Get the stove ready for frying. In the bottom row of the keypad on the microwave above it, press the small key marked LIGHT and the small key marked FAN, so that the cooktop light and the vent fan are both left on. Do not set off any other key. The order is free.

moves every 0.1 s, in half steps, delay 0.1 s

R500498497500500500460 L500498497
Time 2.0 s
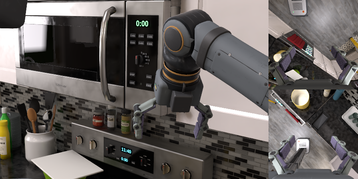C512 R518558417493590543600503509106e568543337 L349567404501600500401501490106e346499323

R504502514506502500460
R508504542514504502460e508572560
R511508573523508504460e510606586
R511510597530510505460e498620599
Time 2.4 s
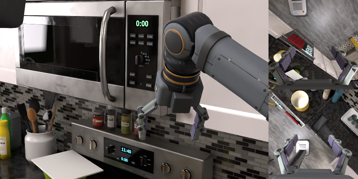C512 R519558423493587549600504507081e569552345 L349567404501600500401501490106e346499323

R510510607533514505460e474636621
R501506605533514505460e449646634
R494502601530516505460e427640632
R489500597529518504463e409622622
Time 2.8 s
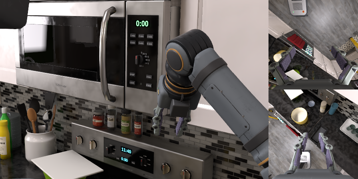C512 R520560443494576564600507501022e562575366 L350567405501600500401501490106e347499323

R488500596527520502500
R485498593526520501500
R483496592524520500500
R480492589521522500500
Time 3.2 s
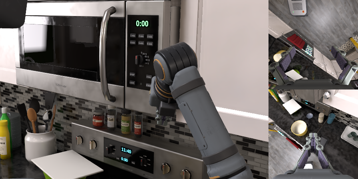C512 R518560460500566575599510491000e544591384 L349567404501600500401501490106e346499323

R477490587518524497500
R473486583515526498500
R468482579512528495500
R464478578508530494500
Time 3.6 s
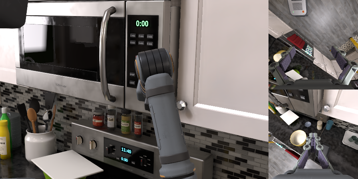C512 R514558475512559580597510478000e519597397 L349567404501600500401500490106e346499323

R460474579505532491500
R457472585505536488500
R461472590503536487500
R469474593501534487500
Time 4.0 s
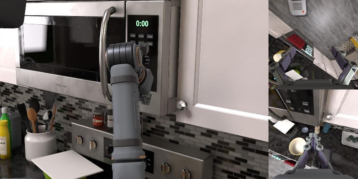C512 R507554491530557576591506459000e494591404 L349567404501600500401501490106e346499323

R483478586498526487500
R498484570498518490500
R506490548501510493500
hold
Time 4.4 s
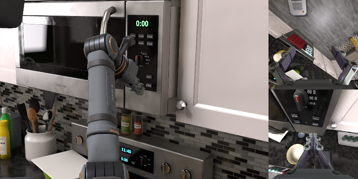C512 R505552504543557570585500447000e487578408 L349567404501600500401501490106e346499323

hold
R504496498
hold
hold
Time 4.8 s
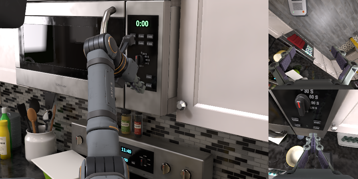C512 R505551505544556570585500447000e487577408 L349567404501600500401501490106e346499323

R503498500
R509498502
R512498505
R513496506
